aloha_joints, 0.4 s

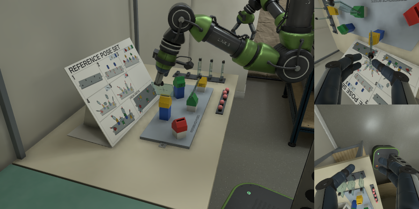R joints 41 -4 119 30 -90 142, 397 -412 181, -4 9 -99, -99 -10 3, 54, tips 0 -36 145, 12 35 146, -12 35 146. L joints 31 -9 127 -2 -99 -98, 428 334 207, 46 -44 -77, -15 82 -55, 22, tips 0 20 145, 12 -19 146, -12 -19 146. Torso joints 769. Base. Camera -49 1041 550, 51 -72 -47, -82 -57 0
[0.541, -0.165, 2.213, -0.033, -1.719, -1.713, 0.18, 0.000, 0.020, 0.145, 0.012, -0.019, 0.146, -0.012, -0.019, 0.146, 0.711, -0.072, 2.083, 0.524, -1.570, 2.485, 0.43, 0.000, -0.036, 0.145, 0.012, 0.035, 0.146, -0.012, 0.035, 0.146, 0.769, 0.000, 0.000, 0.000]

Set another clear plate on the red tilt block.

[0.207, -0.098, 2.292, -0.203, -1.780, -1.848, 0.11, 0.000, 0.018, 0.145, 0.012, -0.018, 0.147, -0.012, -0.017, 0.147, 0.712, -0.073, 2.084, 0.524, -1.571, 2.485, 0.43, 0.000, -0.036, 0.145, 0.012, 0.035, 0.146, -0.012, 0.035, 0.146, 0.769, 0.000, 0.000, 0.000]
